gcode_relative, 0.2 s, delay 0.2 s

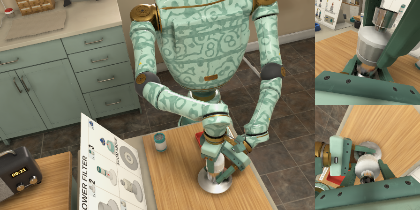R 586 -114 120, 0 -1 -100, 78 -63 1, 60. L 589 -121 57, 38 -85 -36, -92 -40 0, 54. Base. Camera 1180 -287 947, -75 2 -67, 15 98 -14

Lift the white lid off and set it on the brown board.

T1 G91 G1 X0.1 Y-0.8 Z16.0 A0.0 B0.0 C0.0 S50.4
T2 G91 G1 X0.0 Y0.0 Z0.0 A0.0 B0.0 C0.0 S43.7
